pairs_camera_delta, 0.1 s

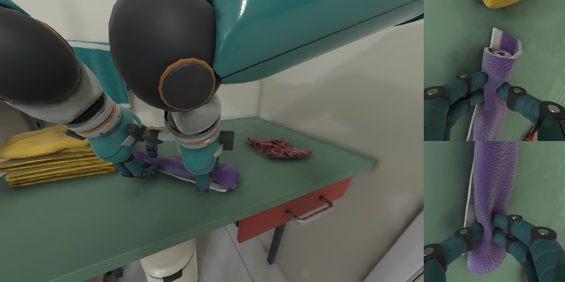R -6 53 303, 8 47 88, 10 -88 46, 7, tips 0 -21 145, 12 4 146, -12 3 147. L -139 41 329, 11 47 87, 12 -88 46, 9, tips 0 11 144, 12 -15 146, -12 -16 146. Base. Head 0 24. Camera 1074, 0 -91 -41

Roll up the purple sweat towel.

R: position x=-1 y=+9 z=-5 grip=-7 thumb thumb_x=+0 thumb_y=+11 thumb_z=-4 index index_x=+0 index_y=-8 index_z=-4 middle middle_x=+0 middle_y=-10 middle_z=-5 | L: position x=-1 y=+8 z=-4 rotation rx=+0.1 ry=+0.0 rz=+0.0 grip=-9 thumb thumb_x=+0 thumb_y=-7 thumb_z=-3 index index_x=+0 index_y=+4 index_z=-2 middle middle_x=+0 middle_y=+6 middle_z=-2
